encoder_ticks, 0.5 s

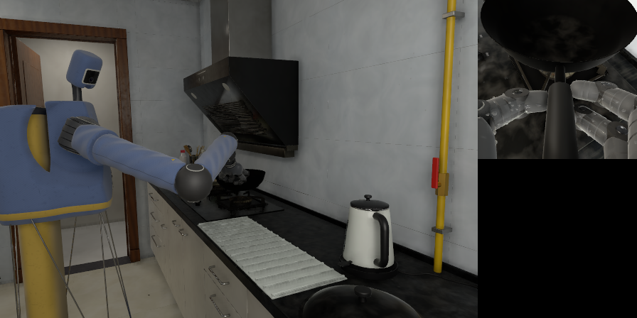R joints 65 52 -61 118 -53 -8 174, 781 -69 176, 38 67 -63, 87 -49 1, 9, tips 0 -18 158, 15 23 160, -15 3 159. Torso joints 662. Base. Camera 189 -1662 496, 36 93 -12, 93 -36 -2
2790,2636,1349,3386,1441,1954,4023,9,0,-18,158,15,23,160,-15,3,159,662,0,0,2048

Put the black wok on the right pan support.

2752,2651,1359,3390,1498,1959,3992,0,0,-4,149,15,3,148,-15,0,157,662,0,0,2048
